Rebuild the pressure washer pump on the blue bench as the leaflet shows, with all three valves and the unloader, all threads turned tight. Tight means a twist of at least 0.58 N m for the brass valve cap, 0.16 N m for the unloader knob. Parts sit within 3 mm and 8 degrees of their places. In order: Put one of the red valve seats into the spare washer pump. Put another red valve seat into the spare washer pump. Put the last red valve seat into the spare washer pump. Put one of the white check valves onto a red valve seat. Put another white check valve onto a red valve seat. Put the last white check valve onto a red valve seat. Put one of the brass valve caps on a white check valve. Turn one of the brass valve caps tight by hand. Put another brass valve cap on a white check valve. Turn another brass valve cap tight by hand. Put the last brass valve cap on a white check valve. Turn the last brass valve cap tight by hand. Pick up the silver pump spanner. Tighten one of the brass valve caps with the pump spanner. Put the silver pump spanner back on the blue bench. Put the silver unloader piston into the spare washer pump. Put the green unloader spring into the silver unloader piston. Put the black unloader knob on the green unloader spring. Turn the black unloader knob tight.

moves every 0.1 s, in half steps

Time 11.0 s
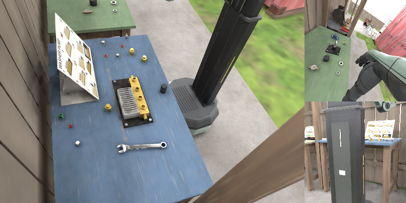C553 R467656615489599501506500600115t519487648i527625649m505626650r484626645e543650569

hold
Rm500498500
Ri497500500m500477498r500488501
Ri495500500m501448482r500451492
Ri493500499m502436455r502430465
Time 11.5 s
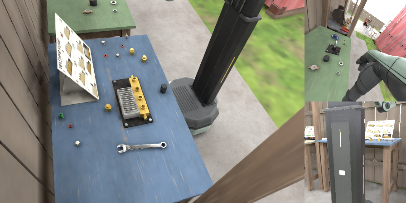C553 R467656615489599501506500600105t519487648i524625649m505598646r484606646e543650569

Rm502454450r503441438
Rm502481465r503473446
Rr501495471
Rm500499493r500500491
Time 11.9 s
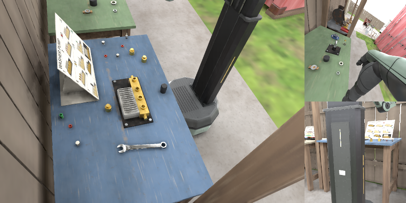C553 R467656615489599501506500600081t520487647i520621650m508553595r486548581e543650569

Ri500501500m500500494
R502500492501498502500t500503501i500497500m500500496r500500499
R506502478502494504500t500507501i500493500
R509504458506490506500t500510501i500491500
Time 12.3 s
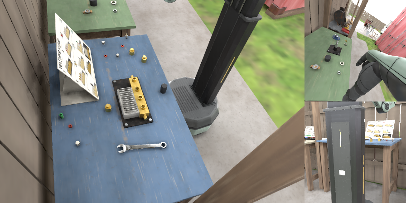C553 R467656612487599502503499600072t520492649i520615650m508553590r487548580e544652568

R514506442507486508500t500511500i500491500
R519506423508482511500t500510500i500490500
R522508408509478513500t500510500i500490498
R527510399509476516500t500510500i500489492
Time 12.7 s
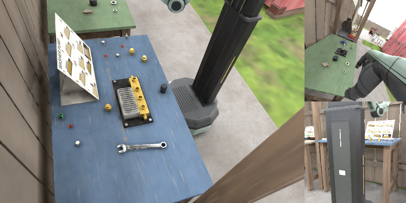C553 R471657594477597506489492599053t520505649i520601649m508553590r486548580e554661558

R526512394507474517500t500510495i501490486
R525514395506474515500t501511488i502491483
R525514395505474513500t501510484i502492489
R525516395504474511500t501507486i501491495
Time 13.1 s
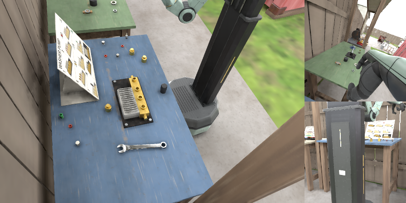C553 R476660571465593505471484594032t521520635i522588631m508553590r487548580e569671549

R524518398503474510500t501507491i501490499
R524518398501474506500t501508496i501495500
R523520396500472504500t501510498i501496500
R523522396500472504500t500506500i500499500
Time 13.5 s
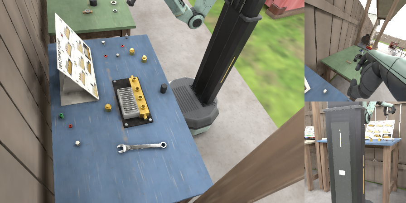C553 R481663551460592500456480587020t522528629i523581631m508553590r486548580e582676544

R521522397500472504500t500500499i501494498m500500499r500500499
R521520397501472502500t500497500i500499500m500499500r500501500
R521522397500472500500t500501500m500499500r500500501
R521524397500472500500t501502500i500499500m500501500r500500501
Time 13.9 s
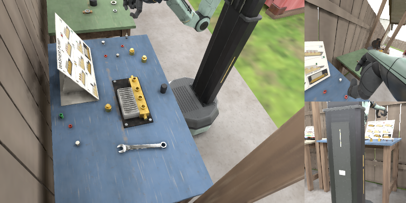C553 R486668525459591492437478575016t522530629i523579630m508552590r487548580e591678541

R519526398500472500500t501507497i501493497m500500497r500500497
R519526398502472499500t500502500i500501500m500501500r500500499
R522526399502472499500m500500501
R522526399500472500500i499505502r500500502
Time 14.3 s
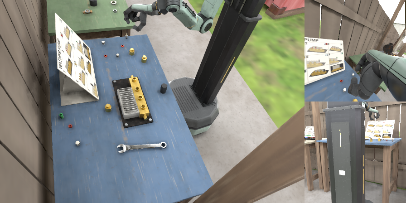C553 R491673505460591487425476562013t523534628i524578630m508553589r487548579e595679539

R519528398500472500500r500500501
R519528398501472502500
R519530398501472502500
R519532398501472502500
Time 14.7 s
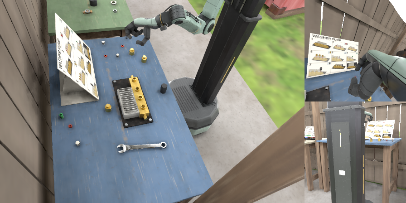C553 R495679482463591481414474544014t522533629i523580631m508553589r487548580e598679536

R520532400501472502500
R519532403499474503500
R519534403499474503500
R518532408501474502500
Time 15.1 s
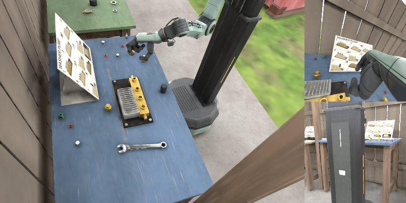C553 R500686460465590475408472526014t522533629i523580631m508553589r487548580e598678533

R514526422501478502500
R510520440498484501500
R508516457498488501500
R504508475498492501500
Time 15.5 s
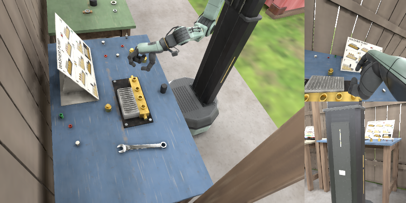C553 R503691446468590471405471514014t522533629i523580631m508553589r487548580e598677529

R501502490
R499500498
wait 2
R498500501
R497500504
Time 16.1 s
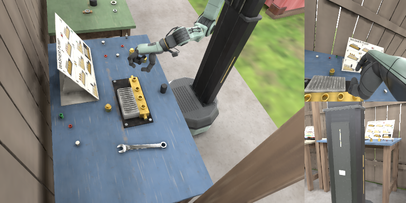C553 R503692445468590470405471513014t522533629i523580631m508553589r487548580e598677529

B500500501
R498500501 B500500503
R498500501 B500500504
R496500502500502500500 B500500504
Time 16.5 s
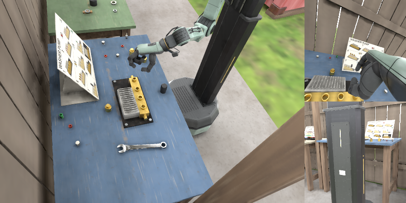C553 R504692444468590470405471512014t522533629i523580631m508553589r487548580e598677529

R496500505 B500500504
R492498507 B499500505
R491498509500502500500 B499500506
R491500509 B500500507
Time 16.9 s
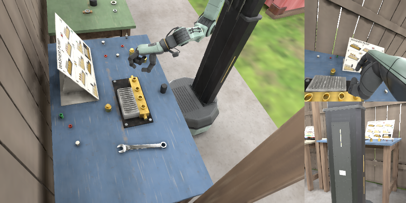C553 R504692444468590470405471512014t522533629i523580631m508553589r487548580e598677529

R491500509500502500500 B500500507
R490500510500502500500 B499500507
R486500512500504500500 B499500508
R487500514 B500500509
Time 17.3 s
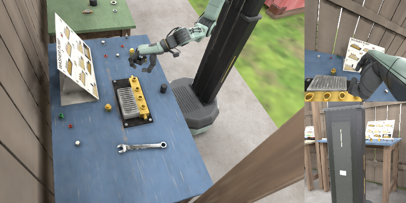C553 R504692443469590470405471511014t522533629i523580631m508553589r487548580e599677528

R487500514501504502500 B500500510
R485500515 B499500510
R484500516500504500500 B499500511
R483498519500504500500 B499500512
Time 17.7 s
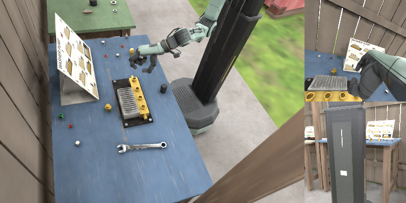C553 R505692443468590470405470511014t522533629i523580631m508553589r487548580e599677528

R481500520500504500500 B499500512
R479500520500506500500 B499500512
R478500521500506500500 B500500513
R479500520500504500500 B500500514
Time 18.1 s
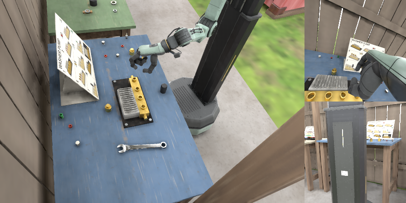C553 R505692443468590470405470511014t522533629i523580631m508553589r487548580e600677527

R478500521500504500500 B499500515
R477500524500506500500 B499500515
R476498527500508500500 B499500516
R473500526500506500500 B499500516
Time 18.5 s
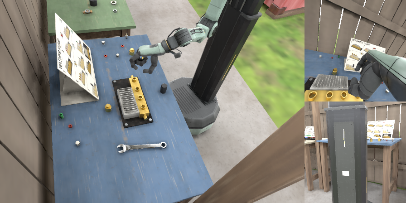C553 R506692442469590469405471510014t522533629i523580631m508553589r487548580e600677527

R473500526501506502500 B499500517
R471500530501508502500 B499500517
R471500530500508500500 B499500518
R471500530500506500500 B498500518
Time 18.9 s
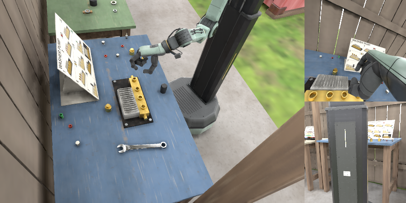C553 R506692441469590469405470510014t522533629i523580631m508553589r487548580e601677526

R471500530500506500500 B498500519
R469500531500508500500 B499500519
R467498532500508500500 B499500520
R465500533500508500500 B499500520
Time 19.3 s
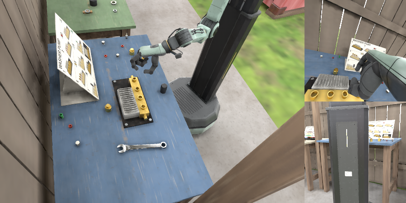C553 R507692441469590469405471510014t522533629i523580631m508553589r487548580e602677526

R466500534501508502500 B499500520
R465500535501508502500 B499500521
R465500535500510500500 B498500522
R465498535500510500500 B498500522
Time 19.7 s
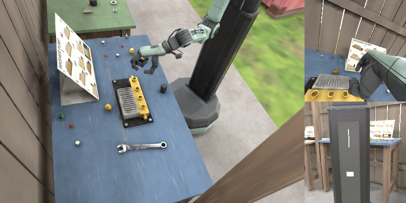C553 R507692441469590469405471510014t522533629i523580631m508553589r487548580e603677525

R463498536500508500500 B499500522
R461500537500508500500 B499500522
R461500537501510502500 B499500522
R462500539501510502500 B499500523
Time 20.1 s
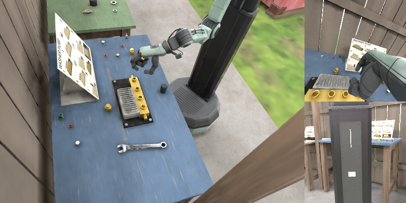C553 R507692440469590469405471509014t522533629i523580631m508553589r487548580e604677524

R462500539500510500500 B498500523
R460500540500510500500 B498500524
R460500540500510500500 B499500524
R460500540502510499500 B499500524
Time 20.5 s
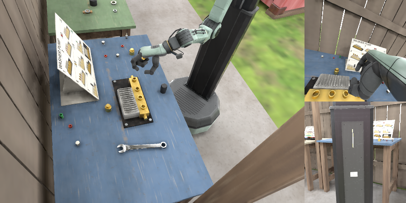C553 R507691440469590469405471509014t522533629i523580631m508553589r487548580e605677524

R459502541503510501500 B498500524
R457500542501510502500 B498500524
R460500543500510500500 B498500524
R460498543500510500500 B499500525
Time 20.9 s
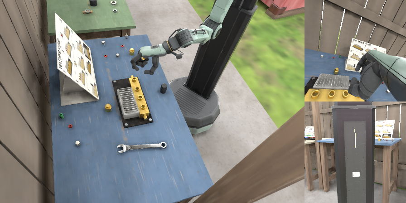C553 R508692440469590469405471509014t522533629i523580631m508553589r487548580e605676523

R457500542500510500500 B499500525
R456500540501510502500 B498500525
R457500542501510502500 B498500525
R459498545500510500500 B499500525
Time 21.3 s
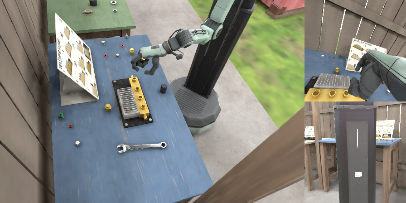C553 R508692440469590469405471509014t522533629i523580631m508553589r487548580e606676522

R456498545500512500500 B499500525
R455500543500512500500 B498500525
R457500542501510502500 B498500525
R458500544501510502500 B498500525
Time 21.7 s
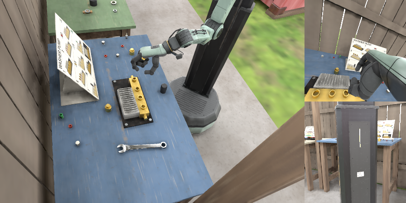C553 R508692440469590469405471509014t522533629i523580631m508553589r487548580e607676522

R458500544500510500500 B499500526
R456500545500510500500 B499500526
R455500543500512500500 B498500525
R455500543500512500500 B498500524
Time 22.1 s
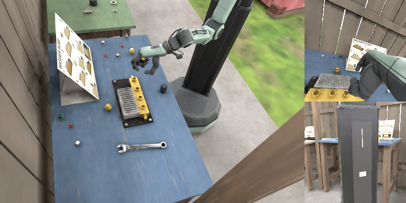C553 R508692440470590469405471509014t522533629i523580631m508553589r487548580e608676521

R456498545501510502500 B499500525
R458500544501510502500 B499500525
R459502541500510500500 B498500525
R457500542500510500500 B498500524
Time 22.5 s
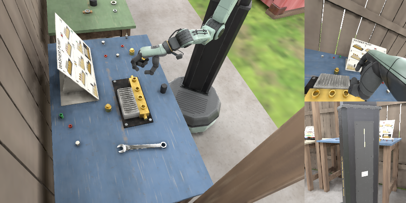C553 R508692440470590469405471509014t522533629i523580631m508553589r487548580e609675521

R456498545501510502500 B498500524
R458498544501510502500 B499500524
R459500541500510500500 B499500524
R459500541500510500500 B498500524
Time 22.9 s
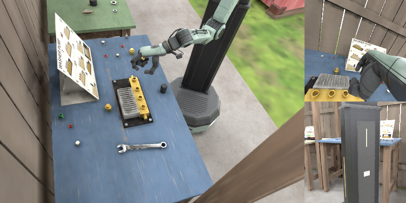C553 R507692440470590469405471509014t522533629i523580631m508553589r487548580e609675521

R459500541500510500500 B498500524
R460498543501510502500 B499500523
R460498543501510502500 B499500523
R460502540500510500500 B498500522
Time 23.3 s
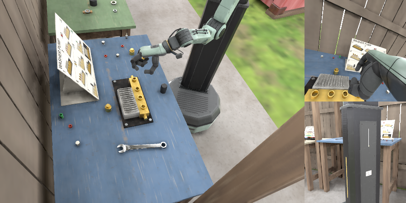C553 R507691441469590469405470509014t522533629i523580631m508553589r487548580e610674520

R459502538500510500500 B498500522
R460500540500510500500 B499500522
R462498539500510500500 B499500522
R463498536501510502500 B499500521
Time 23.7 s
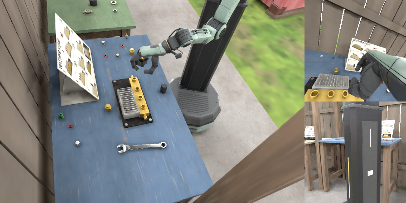C553 R507692441469590469405471510014t522533629i523580631m508553589r487548580e610674520

R463500536501510502500 B499500521
R464500538500508500500 B499500520
R464500538500508500500 B498500520
R465498535500510500500 B498500520
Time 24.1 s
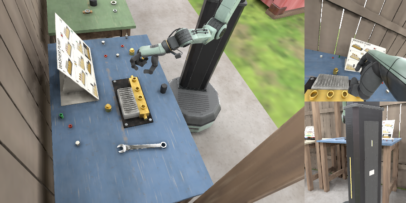C553 R506692441469590469405471510014t522533629i523580631m508553589r487548580e611673520

R466500534500510500500 B499500519
R466500534501508502500 B499500518
R468500533501508502500 B499500518
R468500533500508500500 B499500518
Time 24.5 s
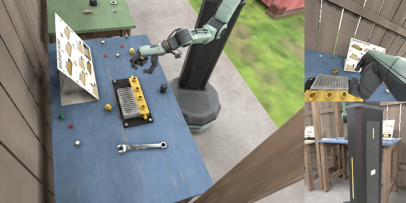C553 R506692442469590469405470511014t522533629i523580631m508553589r487548580e611673520

R470500532500506500500 B499500517
R469500531500506500500 B499500517
R471500530500508500500 B499500516
R472500529500508500500 B499500515
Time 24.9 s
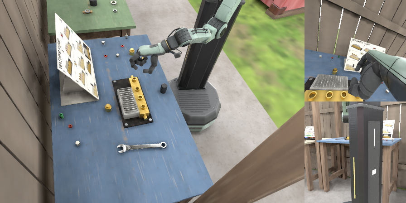C553 R506692442469590469405471511014t522533629i523580631m508553589r487548580e611673520

R472498529501508502500 B499500515
R473498526501506502500 B499500515
R473500526500506500500 B499500514
R475500525500506500500 B499500513
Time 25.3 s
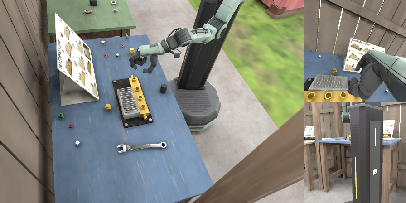C553 R505692443468590469405470511014t522533629i523580631m508553589r487548580e611672520

R477500524500506500500 B499500512
R477500524500506500500 B499500512
R479500523500506500500 B500500512
R480500522 B500500511
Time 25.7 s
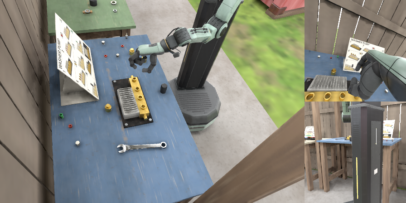C553 R505692443468590469405471512014t522533629i523580631m508553589r487548580e611672520

R481500520502504499500 B499500510
R481500520500506500500 B499500509
R481498520 B499500509
R485500518501504502500 B500500508
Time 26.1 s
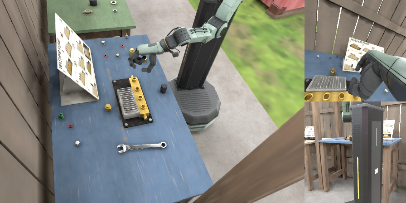C553 R504692444468590470405471512014t522533629i523580631m508553589r487548580e611671520

R487498514 B500500508
R487500514500504500500 B500500507
R487500514 B499500506
R487500514500502500500 B499500505
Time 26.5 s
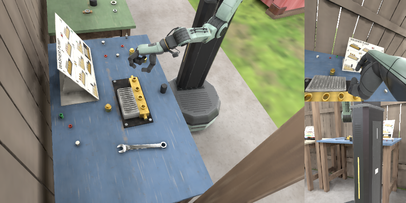C553 R504692444468590470405471512014t522533629i523580631m508553589r487548580e611671520

R488498511500502500500 B500500505
R491498509500504500500 B500500504
R492500507 B500500503
R494500506 B500500503
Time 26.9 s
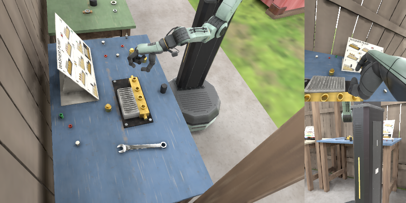C553 R503692445468590470405471513014t522533629i523580631m508553589r487548580e610671520

R495500507
R495500507500502500500
hold
R504500498
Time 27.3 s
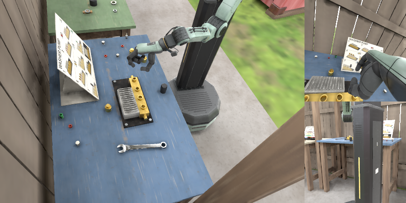C553 R502692446468590470405471513014t522533629i523580631m508553589r487548580e610671520

R504500495500498500500
R504500498 B502500500
R500498504 B503500500
R499500507 B503500500
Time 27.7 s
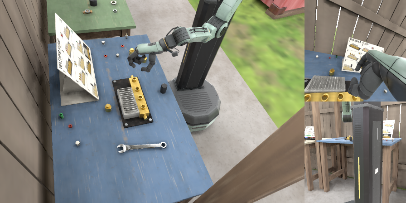C553 R503692445468590470405471513014t522533629i523580631m508553589r487548580e611671520

R499500507 B504500500
R499500510 B505500500
R499500510 B505500500
R497500511 B506500500
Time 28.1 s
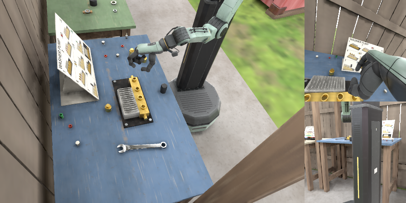C553 R503692445468590470405471513014t522533629i523580631m508553589r487548580e612672519

R496500514 B507500500
R497500515 B508500500
R498500517 B508500500
R496500518 B509500500
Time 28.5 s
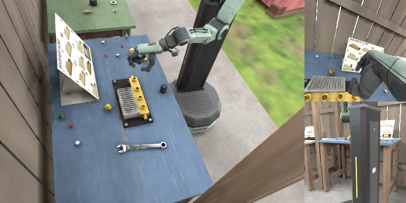C553 R503692445468590470405471513014t522533629i523580631m508553589r487548580e613672518

R496500518 B510500500
R496500518 B510500500
R495500521 B511500500
R495500523 B511500500
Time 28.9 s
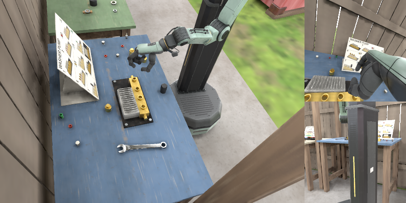C553 R503692445468590470405471513014t522533629i523580631m508553589r487548580e614673516

R496500525 B512500500
R496500525 B513500500
R494500526 B513500500
R494500526 B513500500
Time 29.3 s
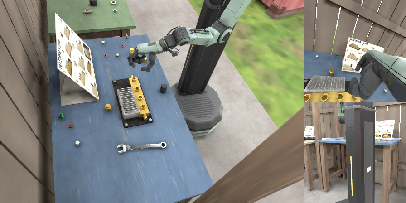C553 R503692445468590470405471513014t522533629i523580631m508553589r487548580e616674513

R494500526 B514500500
R493500529 B515500500
R495500528 B515500500
R495500528 B515500500
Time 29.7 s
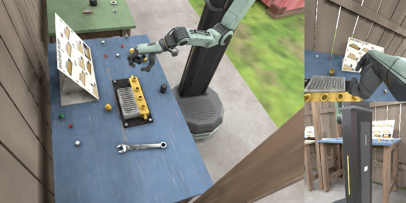C553 R503692445468590470405471512014t522533629i523580631m508553589r487548580e618675509

R494498531 B515500500
R492500532 B516500500
R493500533 B516500500
R494500531 B517500500
